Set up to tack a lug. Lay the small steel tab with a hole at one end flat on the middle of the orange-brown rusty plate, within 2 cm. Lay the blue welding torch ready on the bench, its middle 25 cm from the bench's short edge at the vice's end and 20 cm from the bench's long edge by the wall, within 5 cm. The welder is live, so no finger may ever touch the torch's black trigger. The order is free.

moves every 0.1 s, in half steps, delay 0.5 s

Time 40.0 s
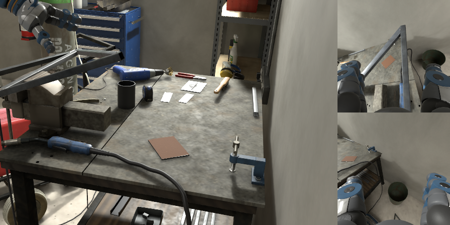C523 R433565357586542528531500405115t500428616i515570617m485570617e329490347 L432551492584554494475528407115t500572616i515429617m485429617e311506491

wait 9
L504498497500502500500
L526490489495510504500
L554482480493518508500
L576478473492522511500
L585476469491526516500
L587478466495526518500
L587484466497524521500
L584492466501522523500
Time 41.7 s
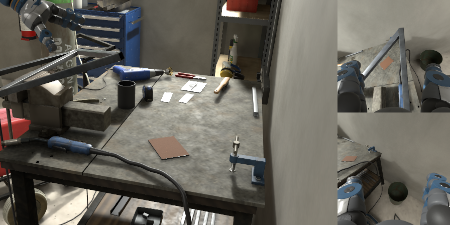C523 R433565357586542528531500405115t500428616i515570617m485570617e329490347 L436549490583555489470526408115t500572616i515429617m485429617e314506494

L581498465504520525500
L574504465508516527500
L567508466510514528500
L559514466512512527500
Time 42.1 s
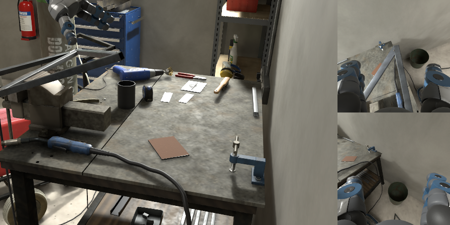C523 R433565357586542528531500405115t500428616i515570617m485570617e329490347 L455545483571564471451516415115t500572616i515429617m485429617e336501505

L554520468515508527500
L549526470517506527500
L542530468518506526500
L538534468518506526500e586534426
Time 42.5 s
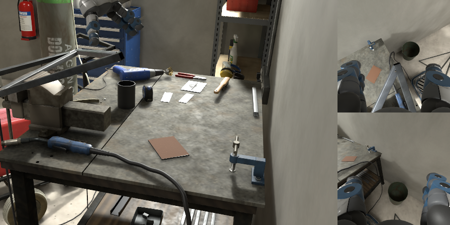C523 R434565357586542528531500405115t500428616i515570617m485570617e329490347 L472545476551578465436507423115t500572616i515429617m485429617e364494496

L532536467520504527500
L529538468522504526500
L525540471521502525500
L523540471521502525500
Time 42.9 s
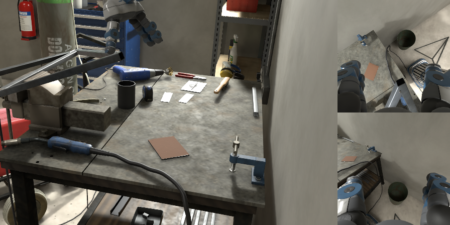C523 R434565357586542528531500405115t500428616i515570617m485570617e329490347 L484549469531591472430502428115t500572616i515429617m485429617e388493474

L518538471520502522500
L511524481513502514500
L503508495504500505500
hold
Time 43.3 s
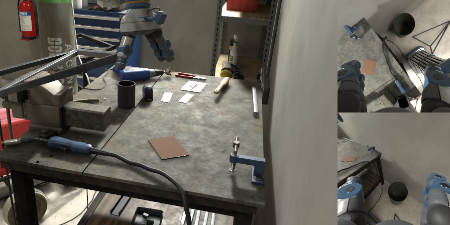C523 R434565357586542528531500405115t500428616i515570617m485570617e329490347 L491557461511598486428498431115t500572616i515429617m485429617e406502460

hold
hold
hold
L498502499
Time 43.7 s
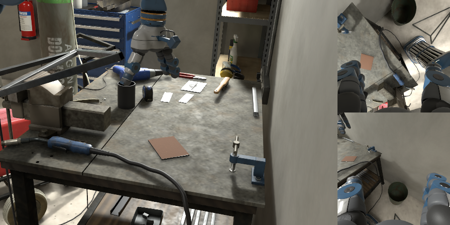C523 R434565357586542528531500405115t500428616i515570617m485570617e329490347 L495564456497600497427496431115t500572616i515429617m485429617e418513452

L496516495501500503500
L491538488502500508500e508512481
L483566481504500514500e512520466
L476592478504498518500e514528453
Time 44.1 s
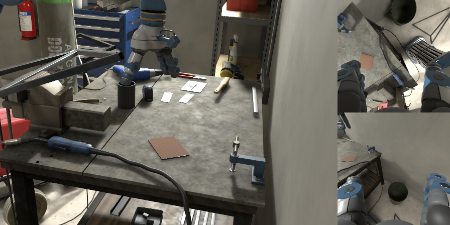C523 R434565357586542528531500405115t500428616i515570617m485570617e329490347 L494564457498600497428496431115t500572616i515429617m485429617e419513452

L464610478506496522500e516538445
L450620484510492524500e515544435
L438624493513490523500e512552424
L431620505516486520500e505560416
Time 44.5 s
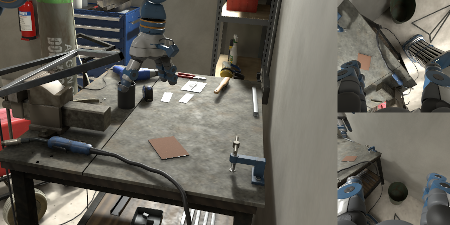C523 R433565357586542528531500405115t500428616i515570617m485570617e329490347 L493570455494600498428494431115t500572616i515429617m485429617e419514450

L426610519521484516500e498568412
L424594531525482509500e489572412
L426572544529480502500e481574414
L432550554531480494500e474578418
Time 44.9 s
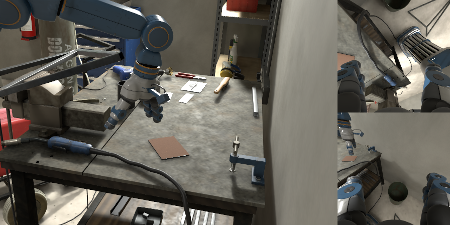C523 R434565357586542528531500405115t500428616i515570617m485570617e329490347 L484595451477597503433486427115t500572616i515429617m485429617e422522438

L441528557532482488500e467578423
L453508556532486483500e462576431
L464490553532488479500e461570442
L471480548529492477500e461562451
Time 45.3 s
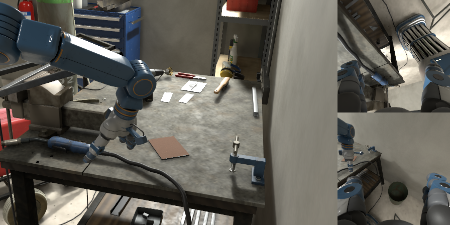C523 R434565357586542528531500405115t500428616i515570617m485570617e329490347 L468618456466593515444493417115t500572616i515429617m485429617e422536419

L479474539526494478500e466556463
L485472528522496480500e470546472
L491476520516498484500e474538477
L493482512511500488500e481524485
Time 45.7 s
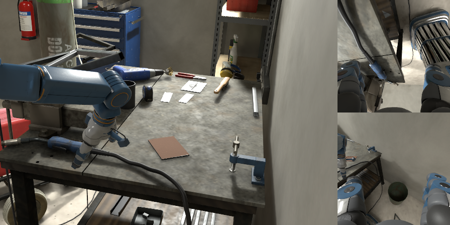C523 R434565357586542528531500405115t500428616i515570617m485570617e329490347 L456623468473590533456519412115t500572616i515429617m485429617e415553402

L496492507506500494500e492512493
hold
hold
hold
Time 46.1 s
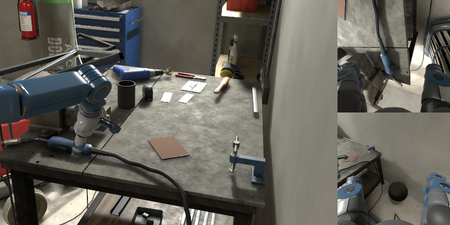C523 R434565357586542528531500405115t500428616i515570617m485570617e329491347 L452617476486587548464541416115t500572616i515429617m485429617e407565394

R500502500 L500502500
R500514500e497518501 L500514500e500516500
R500532500e496536503 L500532500e500534500
R500546500e500546500 L498544499e500544500
R499548502e504544497 L500548500e500544500
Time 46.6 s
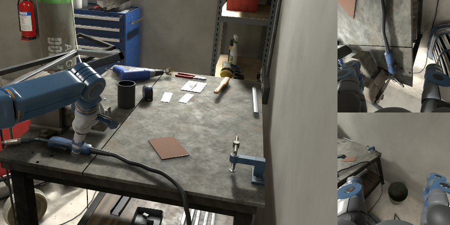C523 R434565357586542528531500405115t500428616i515570617m485570617e329490347 L451616477490585551466545417115t500572616i515429617m485429617e405569392

R499546502e504542497 L500548500e500544500
R498538499e497540501 L499538502e500540500
R498524499e491534504 L499522502e500530500
hold
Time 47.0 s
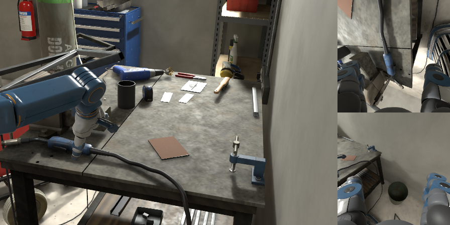C523 R434569357586542528531500405115t500428616i515570617m485570617e329494347 L451620477489585551466545417115t500572616i515429617m485429617e405572392

L498500499
hold
L500502500
hold
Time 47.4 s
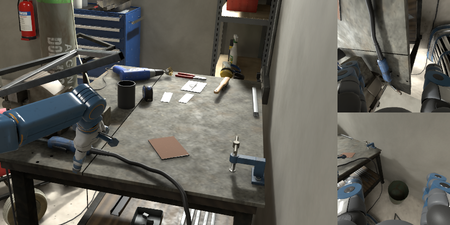C523 R434579357586542529531500405115t500428616i515570617m485570617e330503347 L451630477489585551466545418115t500572616i515429617m485429617e405582392

L496502511499500502500t500496500i500505500m500505500e510488508
L491508534493502508500t500489500i500511500m500511500e527460522
L486514554491502513500t500488500i500512500m500512500e545456538
L483518568489502517500t500489499i500511499m500511499e556472551
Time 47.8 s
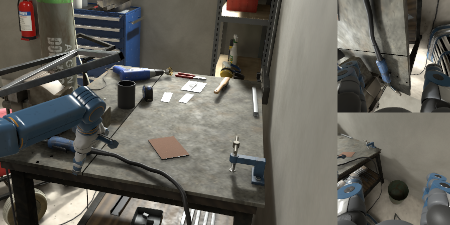C523 R433580357586542528531500405115t500428616i515570617m485570617e329505347 L451630477489585551466545417115t500572616i515429617m485429617e405584392

L482518570487502516500t500490499i500510499m500510499e558486557
L483516564488504514500t500489500i500511500m500511500
L487512548492502510500t500488499i500512498m500512498
L492506523t500488496i500512496m500512496
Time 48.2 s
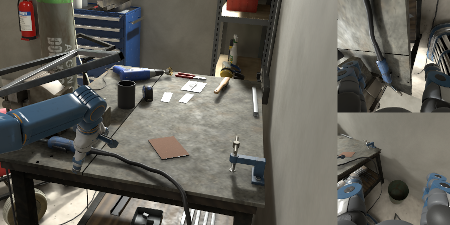C523 R433580357586542528531500405115t500428616i515570617m485570617e329505347 L451631480488586550465543417111t500568617i515434618m485434618e408580394

Lt500488494i500512494m500512494
Lt500490494i500508496m500508496
Lt500495499i500504499m500504499
Lt500499499i500502499m500502499
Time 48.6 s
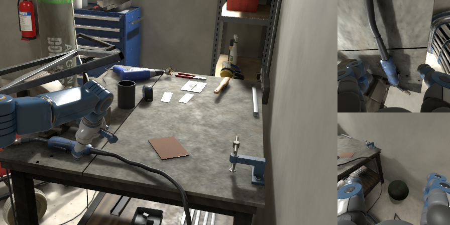C523 R434580357586542528531500405115t500428616i515570617m485570617e329505347 L447635495478588542459530414085t500555616i515447617m485447617e420575406

Lt500498499
Lt500492497i500506498m500506498
Lt500500499i500500499m500500499
Lt500499500i500501500m500501500
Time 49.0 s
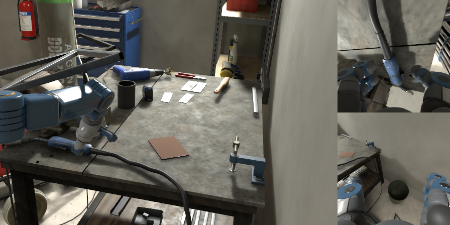C523 R433580357586542528531500405115t500428616i515570617m485570617e329505347 L446636498477588541458529414058t500541611i515460613m485460613e422575409

L498504508499500502500t500502500i500499500m500499500
L491516529495494502500t500499499i500501499m500501499
L484528546492490502500t500494497i500505498m500505498
L480538544492492502500t500490495i500508497m500508497e530514541
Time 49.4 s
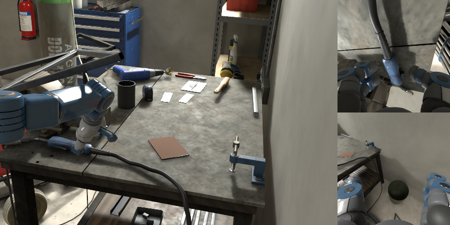C523 R433580357586542528531500405115t500428616i515570617m485570617e329505347 L446636498477588541458529414049t500536609i515464611m485464611e422575409

L478540531495494502500t500501500i500500499m500500499
L481532517t500504501i500498500m500498500
L487522507
L495510502500500500500
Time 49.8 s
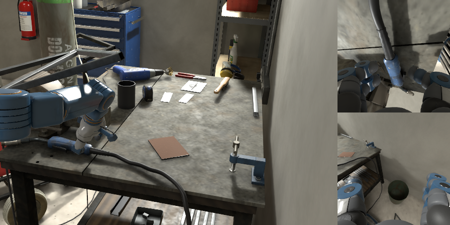C523 R433580357586542528531500405115t500428616i515570617m485570617e329505347 L445638502475589538460526412050t500536609i515464611m485464611e424575412

Lt500501500
L500500500
hold
Lt500496500i500504500m500504500
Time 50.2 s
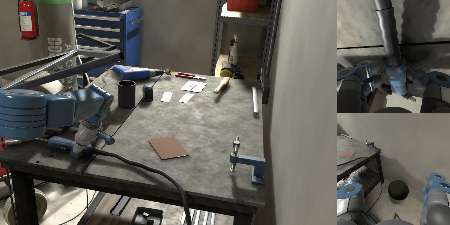C523 R433580357586542528531500405115t500428616i515570617m485570617e329506347 L441646508472590534463523410045t500534608i515467609m485467609e429578419

Lt500495500i500505500m500505500
Lt500495500i500505500m500505500
Lt500495500i500505500m500505500
Lt500497500i500505500m500505500
Lt500501500i500505500m500505500
Li500505500m500505500
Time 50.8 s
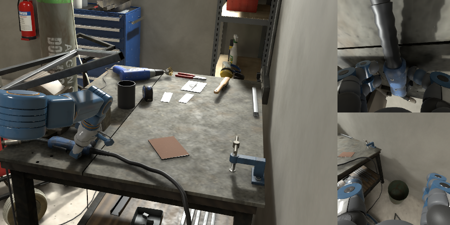C523 R433580357586542528531500405115t500428616i515570617m485570617e329506347 L441647508472590534463523410045t500534608i515467610m485467610e430578419

Li500501500m500505500
Lt500498499i500501499m500501499
Lt500491496i500505497m500504497
Lt500486493i500509495m500508495
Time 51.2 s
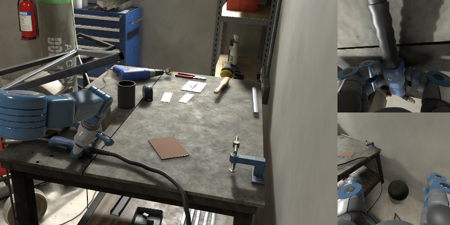C523 R433580357586542528531500405115t500428616i515570617m485570617e329506347 L440647508472590534463523410035t500530608i515472610m485472610e430578419

Lt500485491i500511494m500511494
Lt500487493
Lt500487493i500511494m500513493
hold
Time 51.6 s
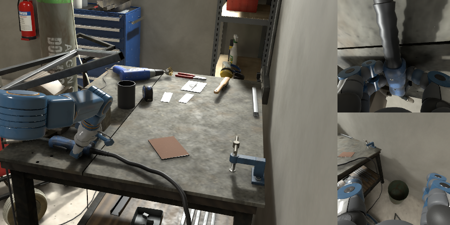C523 R433580357586542528531500405115t500428616i515570617m485570617e329506347 L441647508472590534463523410034t500531608i515474609m485475610e430578419

hold
L517476482504498502500
L537452461507500504500
L558446448507506504500e478496465
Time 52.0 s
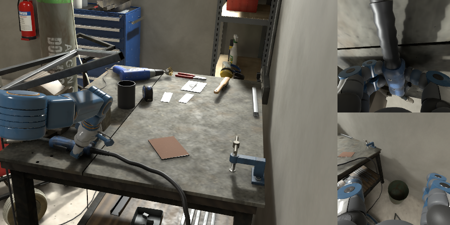C523 R433580357586542528531500405115t500428616i515570617m485570617e329506347 L441647508472590534463523410030t500528607i516476609m485475609e430578419

L572448444505514503500e481500472
L584458446504520502500
L590468449502522501500
L591474450500524500500
L594476453498528499500e508496511
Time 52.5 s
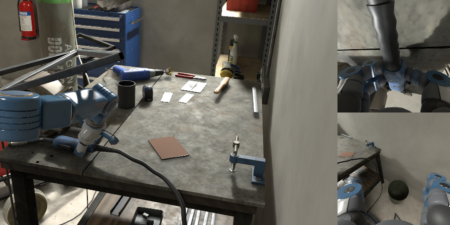C523 R434580357586542528531500405115t500428616i515570617m485570617e329506347 L446641502471588537462525411030t500528607i516476609m486475610e427577416

L597482460498528499500e513506518
L601488466498530499500
L604492473498530499500
L604496477496532498500
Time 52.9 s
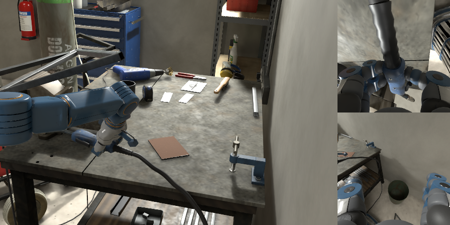C523 R434580357586542528531500405115t500428616i515570617m485570617e329505347 L465633491475586544449527418030t500528607i515476610m484475609e424577412

L605498480496532498500
L604498481499532497500
L590498485499530497500
L576498491496530498500
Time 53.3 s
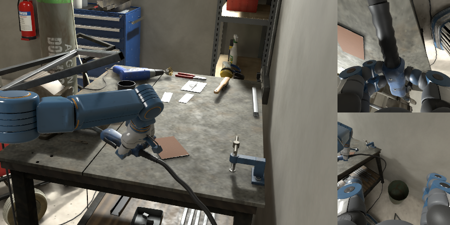C523 R434580357586542528531500405115t500428616i515570617m485570617e329505347 L487631482485586548433527431030t500528607i515475610m484476609e427578416

L563498498496532498500
L551500507498534499500
L540502515498536499500
L532504520498538499500
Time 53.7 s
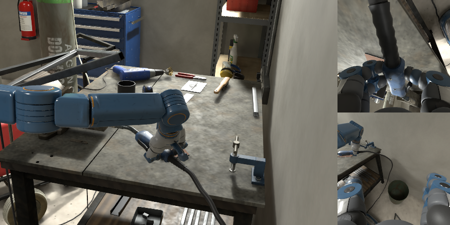C523 R434580357586542528531500405115t500428616i515570617m485570617e329505347 L509631477497586550419527449030t500528607i515475610m484476609e435579430

L525502521498538499500i500512492m502511494
L520502522498538499500e495494472
L514502524498538499500
L512504527498538499500
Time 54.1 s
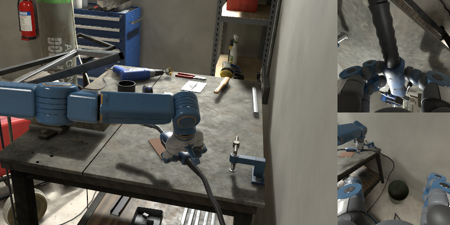C523 R434580357586542528531500405115t500428616i515570617m485570617e329505347 L522632478509586549409527470030t500528607i515475610m484476609e439583447

L509504525497538501500
L505504528499538502500
L505504528500538500500
L505504528500538500500
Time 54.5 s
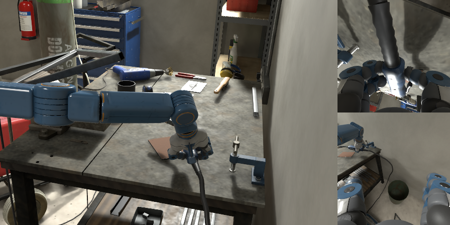C523 R434580357586542528531500405115t500428616i515570617m485570617e329505347 L527634482522587545404527496030t500528607i515475610m484476609e439582445

L506502526500538500500
L505502528500538500500
L505504528499538502500
L505506528499538502500e506496544
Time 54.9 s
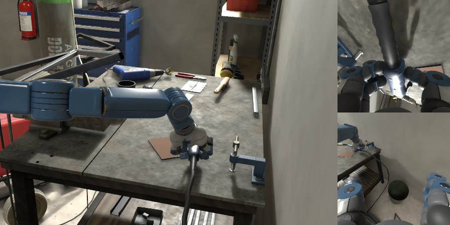C523 R434580357586542528531500405115t500428616i515570617m485570617e329505347 L529636488534587536406526523030t500528607i515475610m484476609e439579443

L504514525500534500500
L503526520500528500500
L502530513500520500500
L499528506
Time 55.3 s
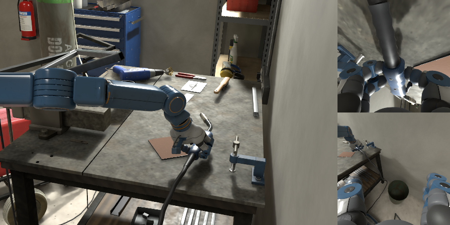C523 R434580357586542528531500405115t500428616i515570617m485570617e329505347 L531638494543587525417527549030t500528607i515475610m484476609e439575448

L497518501
L497506501
hold
hold
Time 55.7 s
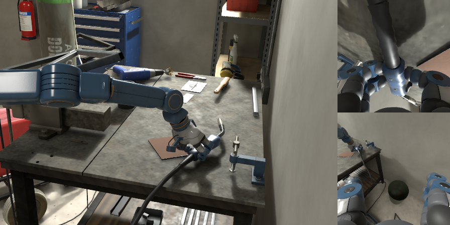C523 R434580357586542528531500405115t500428616i515570617m485570617e329506347 L533643500547587515430527566030t500528607i515476610m484476609e440575456

hold
hold
hold
hold
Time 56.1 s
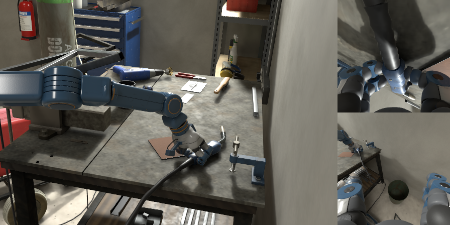C523 R434580357586542528531500405115t500428616i515570617m485570617e329506347 L533646500548587514431527567030t500528607i515476609m484476609e440578459

hold
hold
Lt500487493m503511493
hold
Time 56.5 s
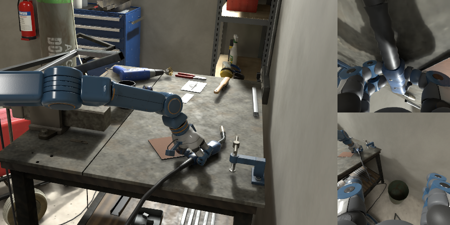C523 R434580357586542528531500405115t500428616i515570617m485570617e329506347 L533646500548587514431527567030t500528607i515476609m484476609e440578459

hold
hold
hold
L500500500t500492496i500508495m502507496
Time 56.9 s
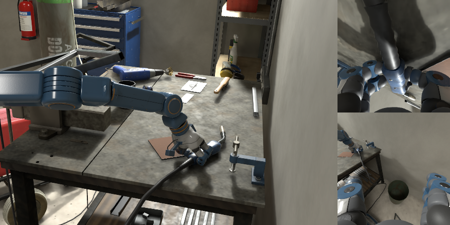C523 R434580357586542528531500405115t500428616i515570617m485570617e329506347 L533646500548587514431527567030t500528607i515476609m484476609e440578459

Lt500499499i500502499m500501499
L498498499t500501500i500499500m500499500
L498496499t500502500i500499500m500498500
L500494500t500502500i500499500m500497500
L498486499t500502500i500498500m500497500
L491460491502496501500t500507501i501491500m501491500
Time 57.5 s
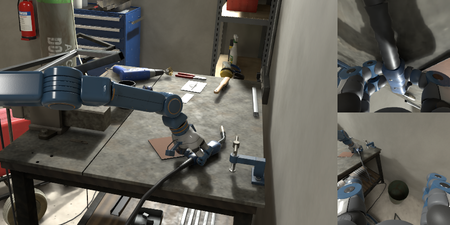C523 R434580357586542528531500405115t500428616i515570617m485570617e329506347 L533647500548587514431527567030t500528607i515475609m484476609e440578459

L484438480502490501500t500510503i501490501m501490501
L475442470504478502500t500507502
L472458469505468503500t500502501
L472474469507464504500
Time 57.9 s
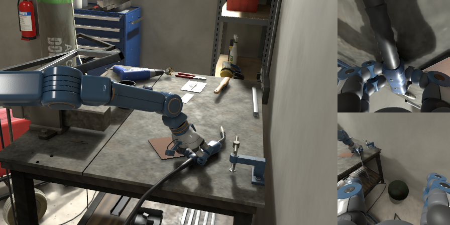C523 R433580357586542528531500405115t500428616i515570617m485570617e329506347 L532646500548587514431527568035t500531608i514474610m484474609e440578459

L472484471507462504500e489520432
L474490472508462502500e490530440
L475494470508464502500
L475496470507464504500
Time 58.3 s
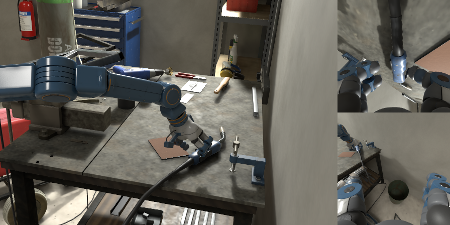C523 R433580357586542528531500405115t500428616i515570617m485570617e329506347 L530637497546587517428526564048t500537609i515467610m485467610e438569450

L476496473507464504500
L475496475508464502500
L478496474508466502500
L485496482505478503500
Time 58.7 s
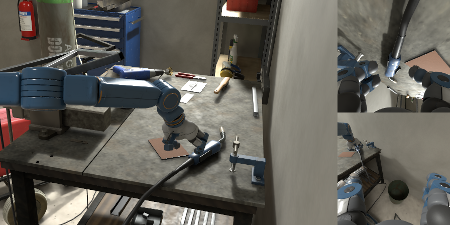C523 R433580357586542528531500405115t500428616i515570617m485570617e329505347 L523631490536586535411521540052t500538610i515464611m485464610e436571436

hold
L499500502
hold
L499500502
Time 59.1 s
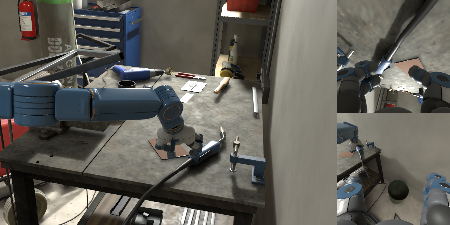C523 R434580357586542528531500405115t500428616i515570617m485570617e329505347 L518631483523585548403517516052t500538610i515463611m485464610e434576429

L489504512497492501500
L459516537494476503500e503514504
L419530569492454507500e505522507
L382538591488432509500e506526515
